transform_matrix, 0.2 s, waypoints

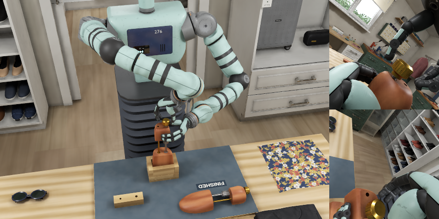R 416 3 286, 5 1 -100, -70 -71 -5, 42, tips 13 12 105, 20 67 105, 6 66 105. L 414 -9 231, -1 -100 -4, -100 1 -5, 50, tips 12 -8 104, 18 -71 105, 3 -71 105. Base. Camera 1423 -168 1153, -77 13 -62, 17 98 -1
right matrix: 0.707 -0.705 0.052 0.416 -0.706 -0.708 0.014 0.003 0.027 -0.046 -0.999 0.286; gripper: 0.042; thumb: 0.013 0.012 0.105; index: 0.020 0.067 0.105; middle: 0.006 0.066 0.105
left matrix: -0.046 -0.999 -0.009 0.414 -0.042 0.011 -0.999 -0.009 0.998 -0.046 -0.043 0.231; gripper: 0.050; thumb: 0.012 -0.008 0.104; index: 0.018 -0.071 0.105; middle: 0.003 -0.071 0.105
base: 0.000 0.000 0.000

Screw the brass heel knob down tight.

right matrix: 0.704 -0.697 0.138 0.420 -0.708 -0.703 0.067 0.002 0.050 -0.145 -0.988 0.286; gripper: 0.021; thumb: 0.013 0.025 0.104; index: 0.020 0.057 0.105; middle: 0.006 0.057 0.105
left matrix: -0.051 -0.999 -0.011 0.414 -0.049 0.014 -0.999 -0.009 0.998 -0.050 -0.050 0.231; gripper: 0.035; thumb: 0.014 -0.021 0.103; index: 0.018 -0.063 0.105; middle: 0.004 -0.065 0.104
base: 0.000 0.001 0.000
